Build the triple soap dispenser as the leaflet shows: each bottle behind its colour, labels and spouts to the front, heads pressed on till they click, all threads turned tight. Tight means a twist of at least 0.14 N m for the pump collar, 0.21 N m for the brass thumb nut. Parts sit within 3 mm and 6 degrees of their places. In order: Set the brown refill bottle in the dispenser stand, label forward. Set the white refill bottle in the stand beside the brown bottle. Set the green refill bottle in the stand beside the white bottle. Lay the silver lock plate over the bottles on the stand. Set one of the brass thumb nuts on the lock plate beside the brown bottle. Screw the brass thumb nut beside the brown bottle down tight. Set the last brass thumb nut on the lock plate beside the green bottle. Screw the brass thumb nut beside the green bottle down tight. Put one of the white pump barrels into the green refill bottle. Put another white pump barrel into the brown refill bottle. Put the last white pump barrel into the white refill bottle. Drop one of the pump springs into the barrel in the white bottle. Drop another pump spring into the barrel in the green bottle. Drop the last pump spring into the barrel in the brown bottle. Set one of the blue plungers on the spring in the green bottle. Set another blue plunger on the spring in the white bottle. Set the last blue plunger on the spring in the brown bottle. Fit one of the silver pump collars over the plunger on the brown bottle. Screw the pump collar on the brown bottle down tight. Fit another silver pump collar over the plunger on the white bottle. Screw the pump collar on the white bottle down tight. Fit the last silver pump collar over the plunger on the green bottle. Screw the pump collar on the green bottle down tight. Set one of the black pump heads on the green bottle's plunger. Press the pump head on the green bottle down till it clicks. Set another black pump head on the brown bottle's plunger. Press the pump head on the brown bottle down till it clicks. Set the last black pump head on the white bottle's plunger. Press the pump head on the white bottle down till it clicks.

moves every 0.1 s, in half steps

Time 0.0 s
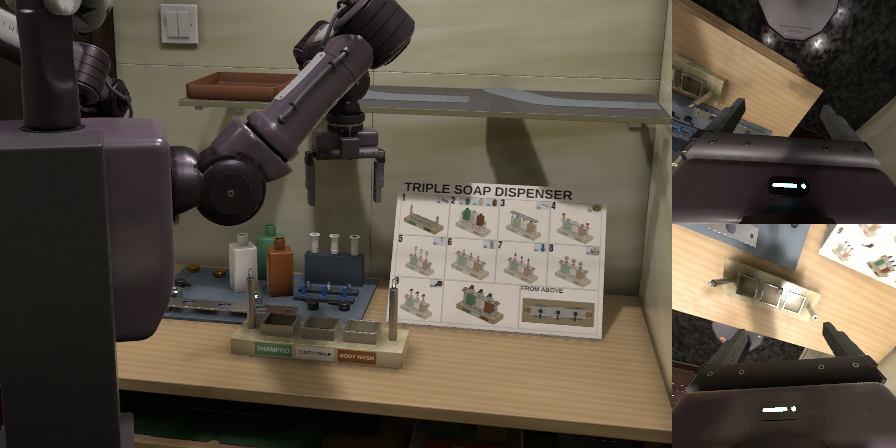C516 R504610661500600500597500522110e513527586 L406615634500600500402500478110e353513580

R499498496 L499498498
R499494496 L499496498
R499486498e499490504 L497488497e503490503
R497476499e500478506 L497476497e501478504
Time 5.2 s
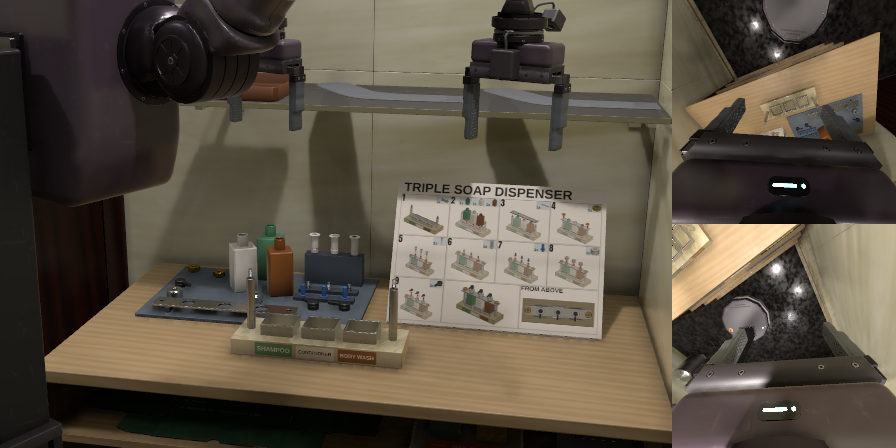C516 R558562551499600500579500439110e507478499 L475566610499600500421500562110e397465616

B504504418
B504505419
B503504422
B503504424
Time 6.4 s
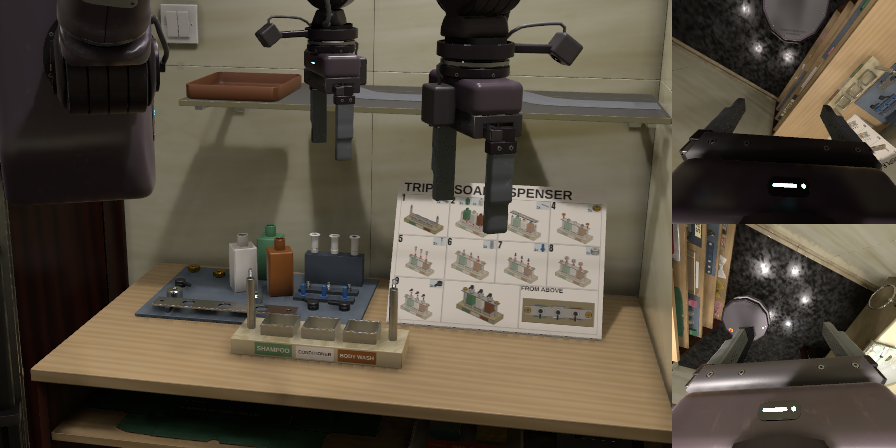C516 R531562465500600500527500404110e458478454 L499566562500600500473500596110e442465614

B501502461
B501501467
B501502473
B501502479
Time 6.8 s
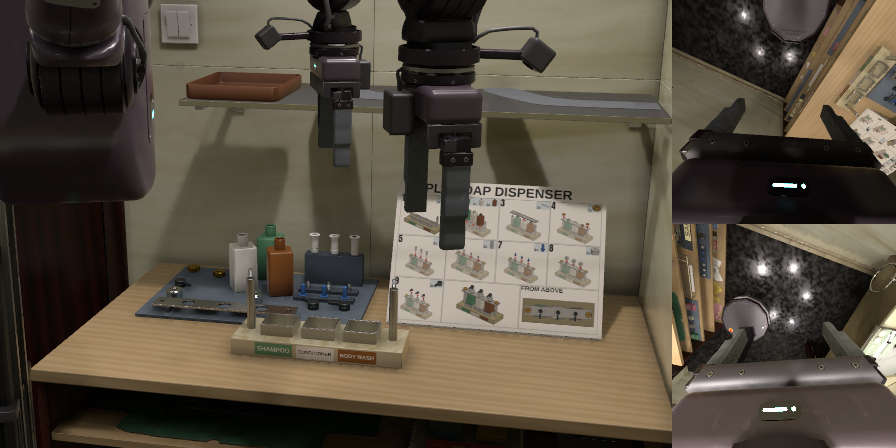C516 R522562454500600500517500402110e448478450 L500566554500600500483500599110e448465610

B501501486
B501500492
R499498503
hold
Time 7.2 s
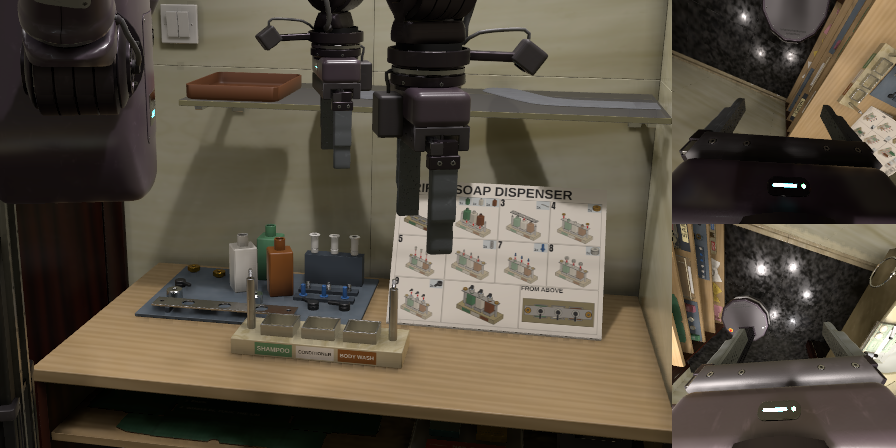C516 R521562452500600500515500401110e445478449 L500566553500600500485500599110e450465609

hold
hold
hold
hold
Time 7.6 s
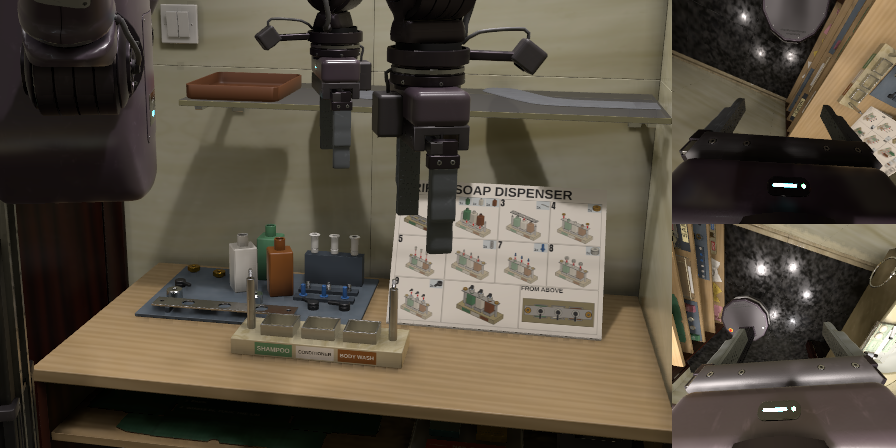C516 R520562452500600500515500401110e445478449 L500566552500600500485500599110e450465609

hold
hold
L498500501
L499504496497500499500
L500508489494500496500
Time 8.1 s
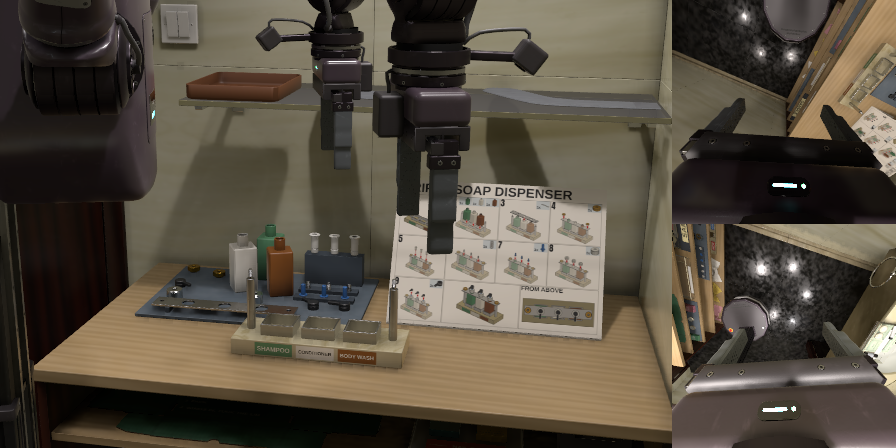C516 R521562452500600500515500401110e445478449 L501567552500600500485500599110e451465609

L504514482493498494500e524512502
L507518474491498493500e533520503
L511522466486498492500e536524506
L513524459484496491500e541528506
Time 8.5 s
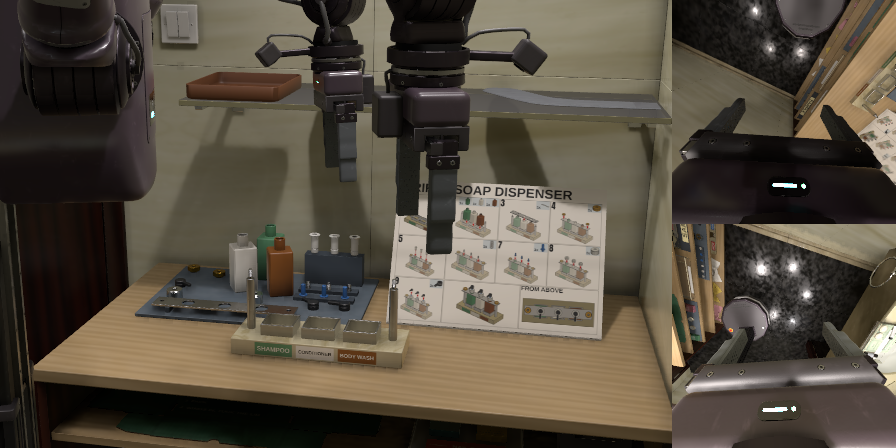C516 R520562452500600500515500401110e445478449 L503571546505600492484508598110e457468611

L513526453481494490500e545532507
L513526448478494487500e550538509
L514524444476492486500e554546512
L515520441474488486500e555554512
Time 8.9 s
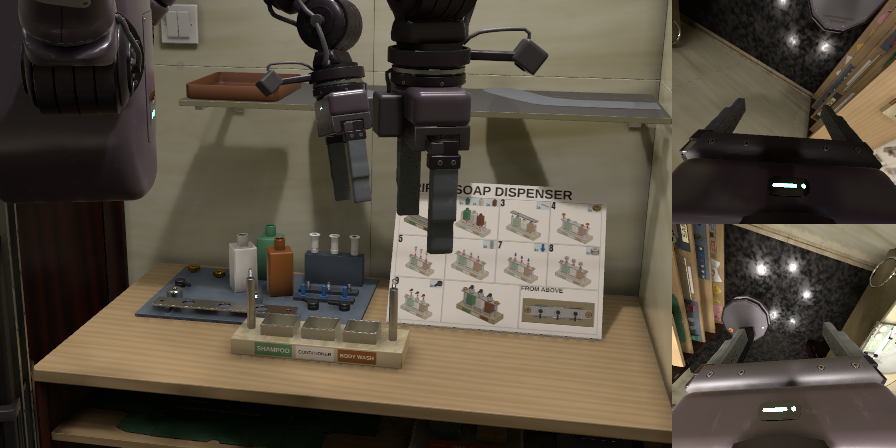C516 R521562452500600500515500401110e445478449 L507577534515596477480526595110e467476614

L518516440473484484500e555562512
L521512441471482485500e554568512
L524506444469480486500e552574513
L528498449467476485500e548580514
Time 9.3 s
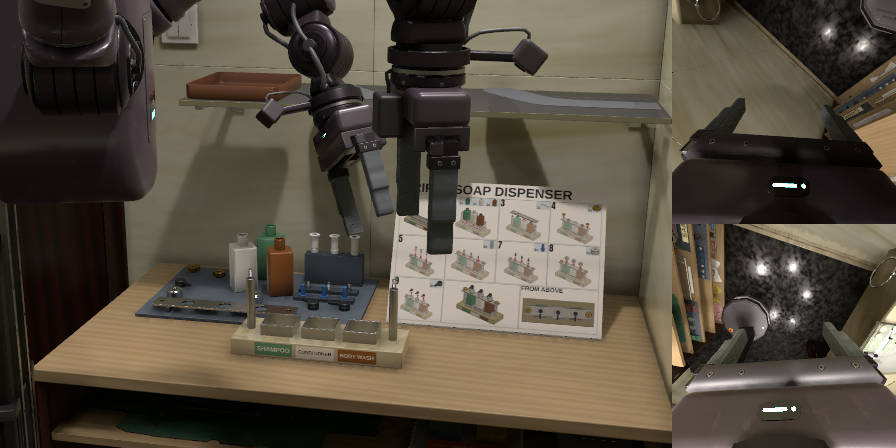C516 R521562452500600500515500401110e445478449 L512580520529587460472548583110e479491617

L530494459467470485500e543586514
L533492469469468486500e538592512
L537490480469466486500e532594512
L542488493469462486500e526598512
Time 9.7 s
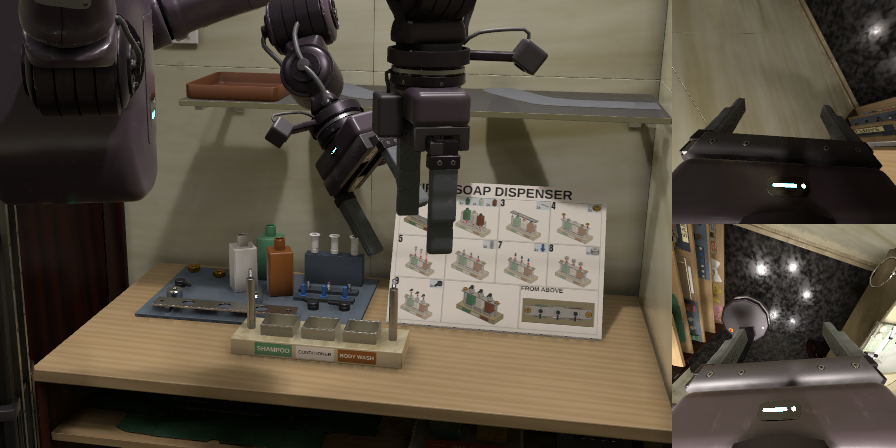C516 R521562452500600500515500401110e445478449 L520579512549571450461569561110e487511620

L544488509472458487500e519600510
L545492524477458489500e510602509
L544496537479456489500e503600508
L541500549481454490500e495598504
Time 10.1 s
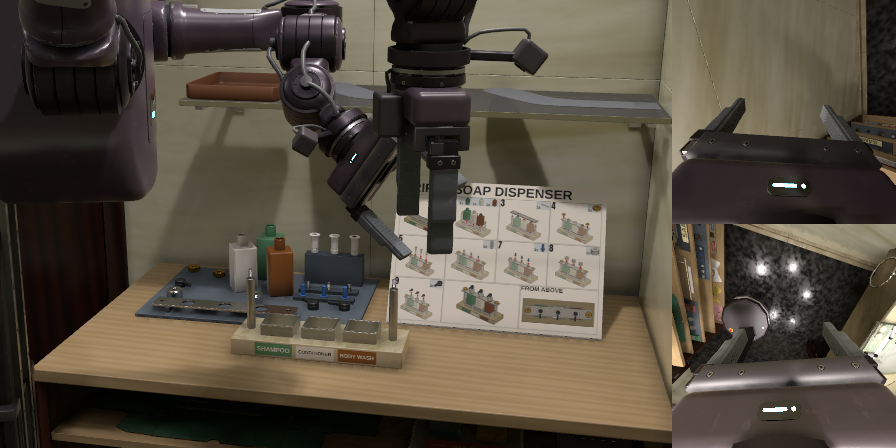C516 R521562452500600500515500401110e445478449 L529577515567559456453581535110e490533623

L538506556486456490500e489594504
L532510565490458491500e482588504
L526514571492458490500e478582504
L521518575493458492500e475574503
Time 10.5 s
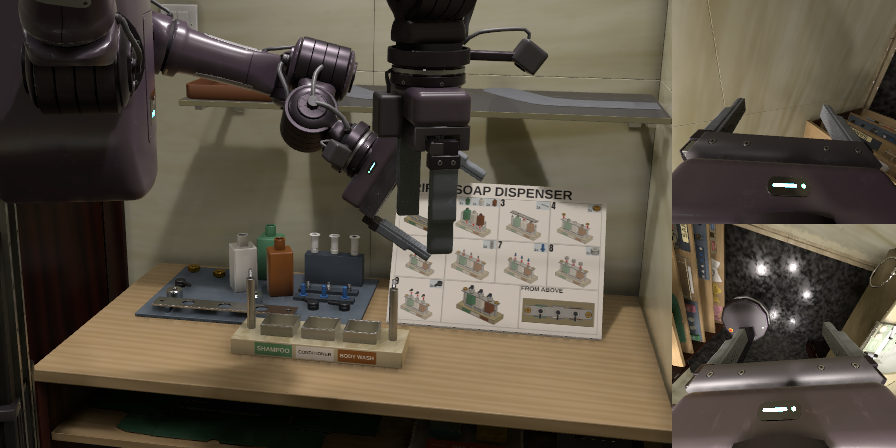C516 R521562452500600500515500401110e445478449 L539580530584549479451587508110e486554624

L515520575495462493500e473564501
L507518572500466494500e475558501
L503518567502468495500e474550499
L499518562502472495500e476542498
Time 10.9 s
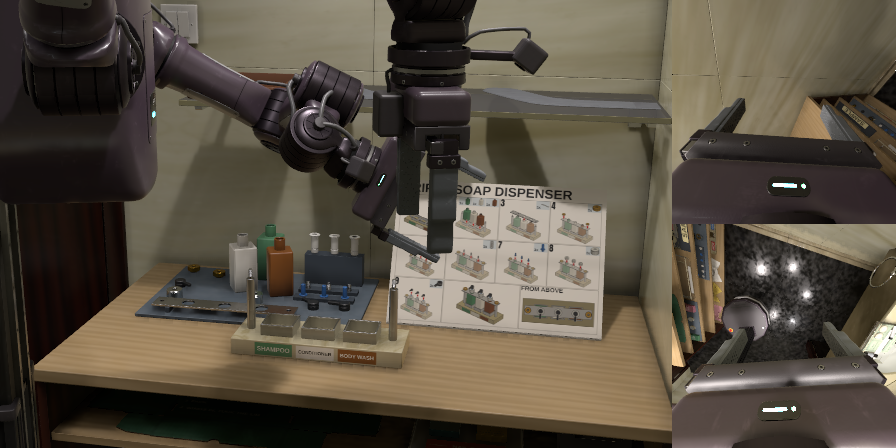C516 R521561452500600500515500401110e445478449 L541585546589546502454589493110e479568625

L495518555503476497500e478534499
L494514547503480497500e480528499
L495510538503484497500e487520498
L494508530503488497500e491514499
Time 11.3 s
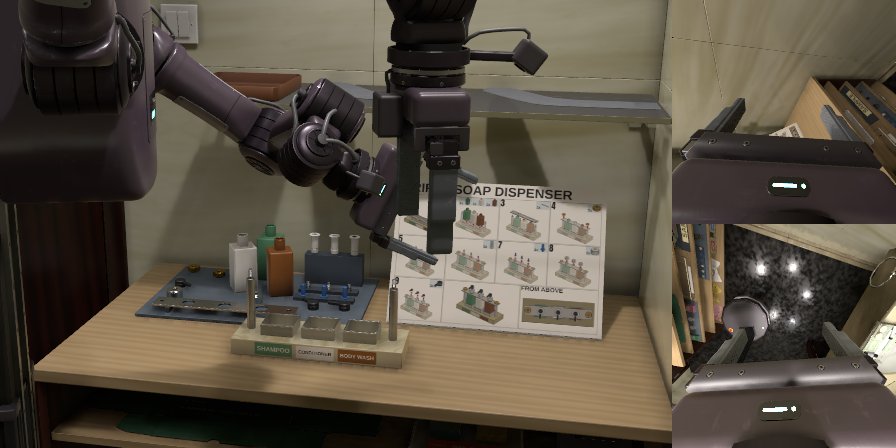C516 R520562452500600500515500401110e445478449 L541588557589543517458590488110e474576625

L495506521502492499500
hold
hold
L496498501
hold
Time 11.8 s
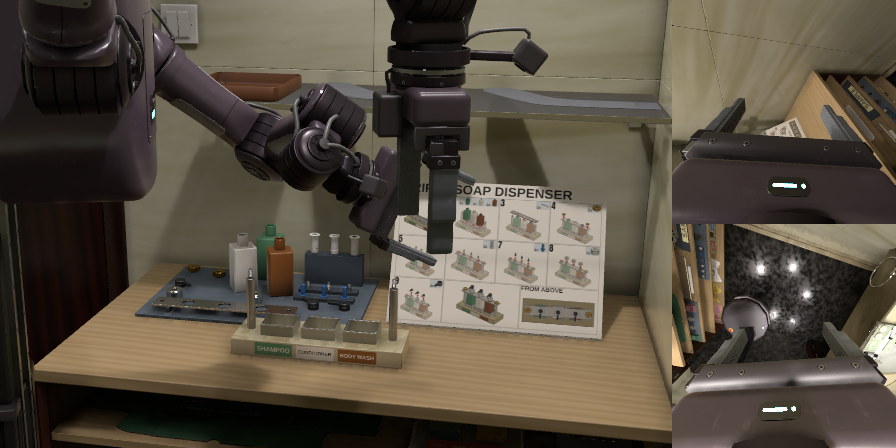C516 R521562452500600500515500401110e445478449 L541589559588543520459590488110e473577625

hold
hold
hold
L495496504
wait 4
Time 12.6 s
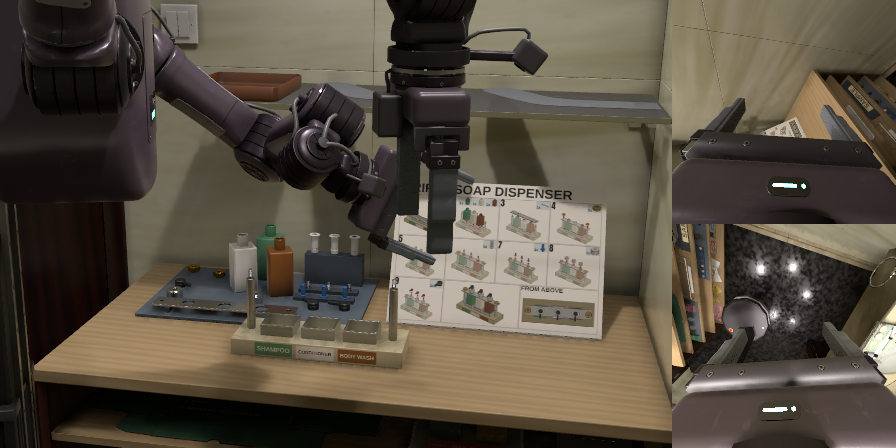C516 R521562452500600500515500401110e445478449 L540589559588543520459590488110e473578625

L497498503496498499500
L499498504488494502500
L503498508481490505500
L506500511470484507500
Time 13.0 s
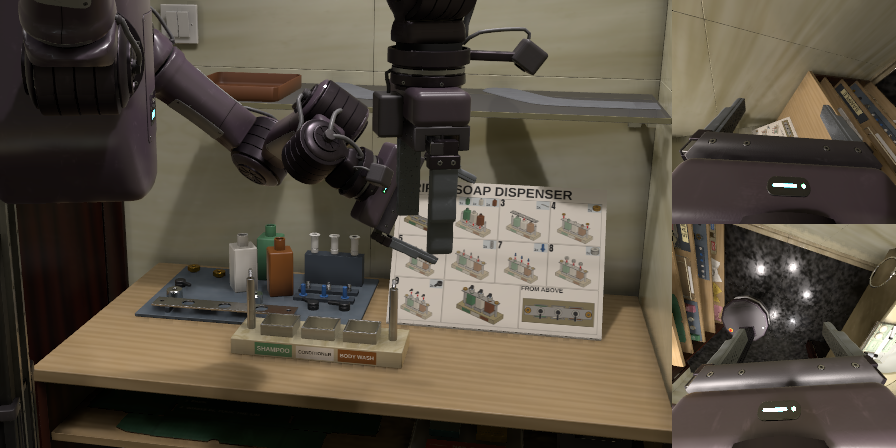C516 R521562452500600500515500401110e445478449 L541589560586548520457587475110e471579625

L510500516462480507500
L512500521456476508500
L516500526450470508500
L521500533443464508500
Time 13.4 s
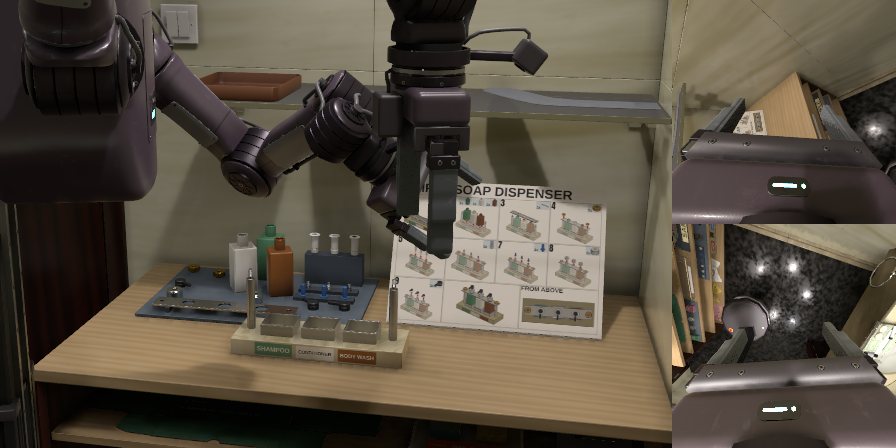C516 R521562452500600500515500401110e445478449 L545590565578560518462568437110e467584625

L524502542438460510500
L526506554435456509500
L529508568432450506500
L533510584431446504500
